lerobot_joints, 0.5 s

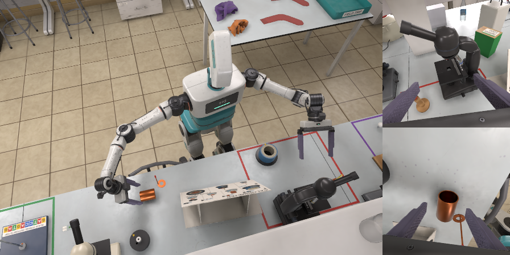R joints 83 84 -71 54 -72 107 76, 366 -606 86, 8 44 -89, -98 20 0, 90. L joints 81 39 -34 92 -118 92 15, 636 235 317, 73 -27 -63, -35 -94 0, 128. Torso joints 349. Base. Camera 893 -500 1449, -49 20 -85, 42 91 -3
{"right_j1.pos": 82.6, "right_j2.pos": 84.2, "right_j3.pos": -70.8, "right_j4.pos": 53.7, "right_j5.pos": -71.7, "right_j6.pos": 107.1, "right_j7.pos": 76.1, "right_grip.pos": 70, "left_j1.pos": 81.1, "left_j2.pos": 38.8, "left_j3.pos": -33.7, "left_j4.pos": 91.6, "left_j5.pos": -117.8, "left_j6.pos": 92.3, "left_j7.pos": 15.4, "left_grip.pos": 100, "t1.pos": 348.8, "forward.pos": 0.0, "left.pos": 0.0, "turn_left.pos": 0.0}

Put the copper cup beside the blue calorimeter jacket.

{"right_j1.pos": 78.3, "right_j2.pos": 86.0, "right_j3.pos": -72.7, "right_j4.pos": 56.4, "right_j5.pos": -68.1, "right_j6.pos": 101.8, "right_j7.pos": 75.9, "right_grip.pos": 61, "left_j1.pos": 81.1, "left_j2.pos": 38.8, "left_j3.pos": -33.7, "left_j4.pos": 91.6, "left_j5.pos": -117.8, "left_j6.pos": 92.3, "left_j7.pos": 15.4, "left_grip.pos": 100, "t1.pos": 348.8, "forward.pos": 0.0, "left.pos": 0.0, "turn_left.pos": 0.0}
